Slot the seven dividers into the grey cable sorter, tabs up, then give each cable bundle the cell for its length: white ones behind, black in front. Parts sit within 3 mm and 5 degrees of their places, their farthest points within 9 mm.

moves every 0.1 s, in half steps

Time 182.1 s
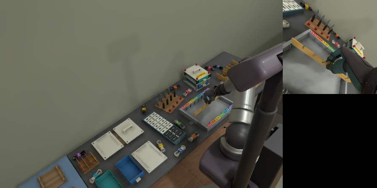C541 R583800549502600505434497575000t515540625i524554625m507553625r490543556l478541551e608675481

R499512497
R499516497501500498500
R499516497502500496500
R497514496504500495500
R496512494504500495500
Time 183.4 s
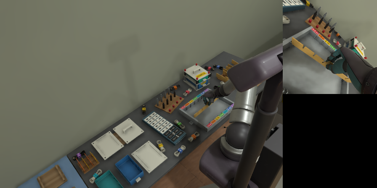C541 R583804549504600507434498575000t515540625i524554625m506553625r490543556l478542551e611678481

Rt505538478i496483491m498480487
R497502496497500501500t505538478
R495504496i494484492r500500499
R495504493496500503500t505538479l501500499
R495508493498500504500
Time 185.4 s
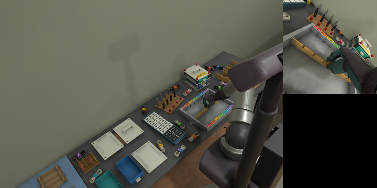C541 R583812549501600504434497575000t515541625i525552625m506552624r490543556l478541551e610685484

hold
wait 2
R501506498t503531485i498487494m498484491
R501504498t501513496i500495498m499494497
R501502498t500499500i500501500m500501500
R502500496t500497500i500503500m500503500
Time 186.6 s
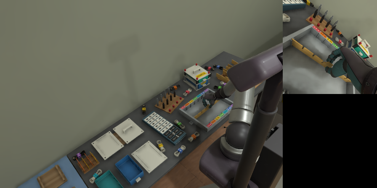C541 R583809549501600504434497575016t515531624i523563626m506562625r490541561l478540555e610683483

R495430496500498500500t500501500r500498503l501499504
R477426484500488500500r500498504l501499504
R454430471500478500500r500499503
R432450458500466500500
R418468449499458502500r500501501e460468496
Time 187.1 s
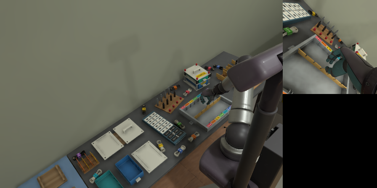C541 R576797545500600504425497567014t515532624i524562626m506561625r490539565l479539559e605672480

R409482445499454502500r500501501e460480500
R405488443499452502500e458486504
R405492440499450502500e460490505
R405492440499450502500e457492506
R405492443499450502500e454494507
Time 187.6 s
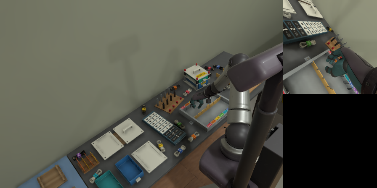C541 R558795534498600504408497539014t515532624i524562626m506561625r490540566l479539559e597669481

R404490442498452504500e453494506
R404490442498452504500e450496507
R405490443498452504500e446496505
R405492443499452502500e444498506
R405492443499452502500e440500504
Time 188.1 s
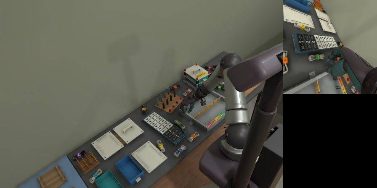C541 R539793523495600502400495507014t515532624i524562626m506561625r490540566l479539559e587668482

R404492442499450502500
R405492443499452502500
R409492445499454502500
R416492448499458502500
R433494459499466502500
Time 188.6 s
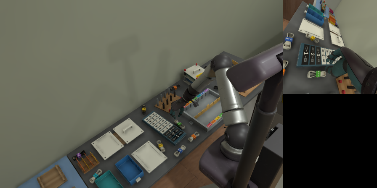C541 R521792513494600500403494476014t515532624i524562626m506561625r490540566l479539559e576668482

R454494471499474502500
R475496483
hold
hold
hold
hold
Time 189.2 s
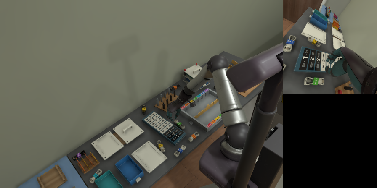C541 R516791510494600499406494467014t515532624i524562626m506561625r490540566l479539559e572669482

B500498500
B500494500
B501488500
B502482500
R502500501 B502475500
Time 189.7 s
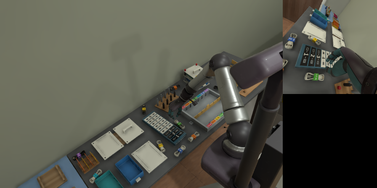C541 R520791514494600499406494467014t515532624i524562626m506561625r490540566l479539559e575669485

B503469500
B503463500
B504458500
B504453500
B504449500
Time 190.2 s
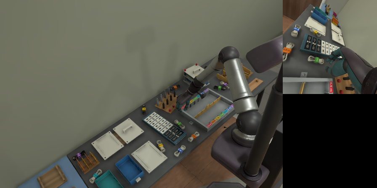C541 R536792530494600499406494467014t515532624i524562626m506561625r490540566l479539559e590669500

B504444501
B505440501
B506437500
B506434500
B506431500
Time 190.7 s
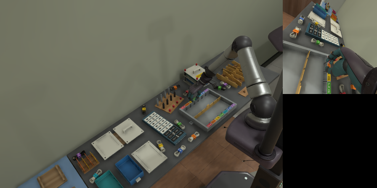C541 R560792553494600499406494467014t515532624i524562626m506561625r490540566l479539559e613669522

B506429500
B506428500
B506427501
B506427501
B506427500
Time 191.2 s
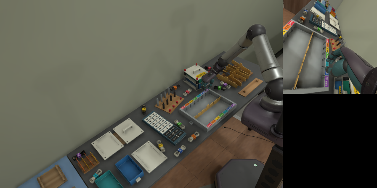C541 R589792580494600499406494467014t515532624i524562626m506561625r490540566l479539559e642669550

B506427500
B506429500
B506431500
B506433500
B505436500
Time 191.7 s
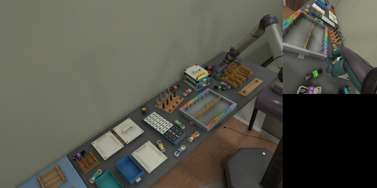C541 R616792607494600499406494467014t515532624i524562626m506561625r490540566l479539559e670669576

B505440500
B505444500
B504447501
B504452501
B504457500
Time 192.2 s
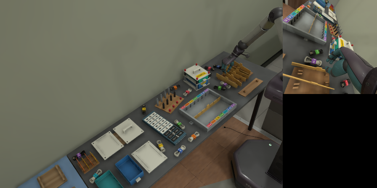C541 R637792626494600499406493467014t515532624i524562626m506561625r490540566l479539559e691669597

B503463500
B502469500
B502475500
B502480500
B501486500
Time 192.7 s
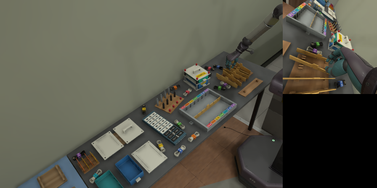C541 R648792637494600499406493467014t515532624i524562626m506561625r490540566l479539559e703669608

B500493500
hold
hold
hold
hold
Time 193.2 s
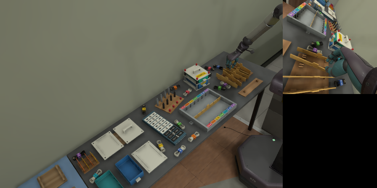C541 R648792637494600499406494467014t515532624i524562626m506561625r490540566l479539559e704669609

hold
R486498489500494500500
R468498478500484500500
R441500465500474500500
R428500456500466500500
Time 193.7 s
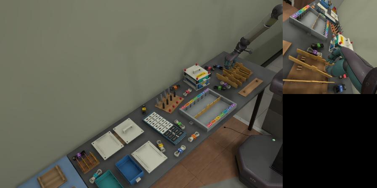C541 R643792634494600498409494459014t515532624i524562626m506561625r490540566l479539559e701670609

R432500458497468501500
R446500465497474501500
R468500478
R486500489500492500500
hold
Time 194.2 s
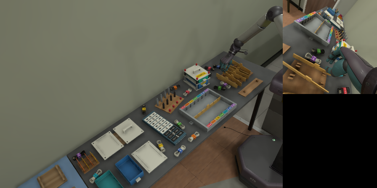C541 R634792629494600496416493447014t515532624i524562626m506561625r490540566l479539559e694672609

hold
R501498498
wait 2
R501518498
R501538498
R499560497
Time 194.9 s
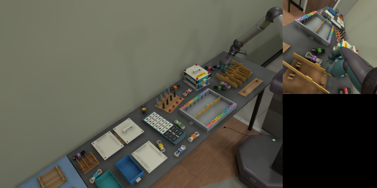C541 R634795628494600496416493446014t515532624i524562626m506561625r490540566l479539559e693673610

R499570497500498500500e485558522
R501570498e486556520
R501562498
R501552498
R501542498
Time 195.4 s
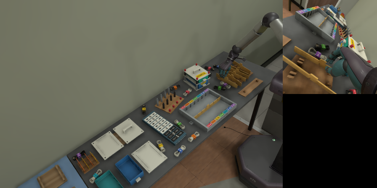C541 R634808628494600496416493446014t515532624i524562626m506561625r490540566l479539559e691684613

R501528498
hold
hold
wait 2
Rt500504500i500494499m500495500
hold
